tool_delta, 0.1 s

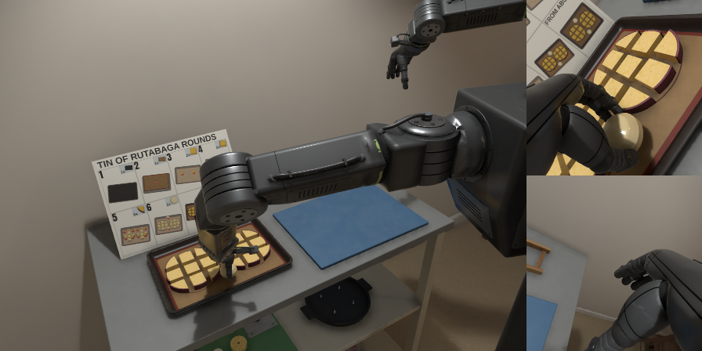R 359 352 1071, 0 100 0, -14 0 99, 81, tips 13 -10 103, 18 89 104, 3 90 105, -11 90 102, -24 88 86. L -134 734 757, 0 100 0, 16 0 -99, 39, tips 13 -13 105, 20 -64 105, 5 -65 105, -9 -35 48, -18 -34 43. Base. Camera 781, -3 51 86, 100 6 0

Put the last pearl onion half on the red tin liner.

R500500500500500500500 L501502511499502501485t501487498i500507499m501508498r500500500l500500500 B500500500
